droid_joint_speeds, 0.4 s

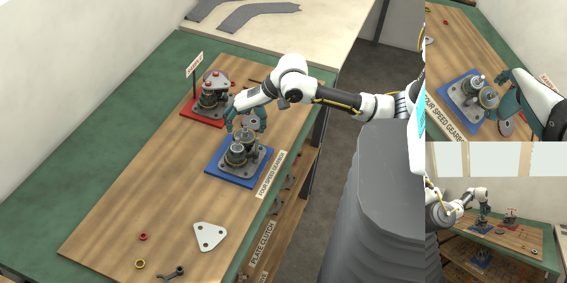R joints -7 20 115 19 -69 2, 413 -296 125, 1 0 -100, 99 11 2, 71, tips 16 4 124, 24 90 126, 6 90 125, -10 40 65, -21 38 58. Torso joints 440. Camera 292 715 1074, 15 -69 -70, -98 -21 1

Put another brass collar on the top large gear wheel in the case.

[-0.36, 0.62, 0.18, -0.07, 0.17, 1.17, 0.27, 0.000, 0.000, 0.000, 0.000, 0.000, 0.000, 0.000, 0.000, 0.000, 0.000, 0.000, 0.000, 0.002, 0.002, 0.003, 0.000]
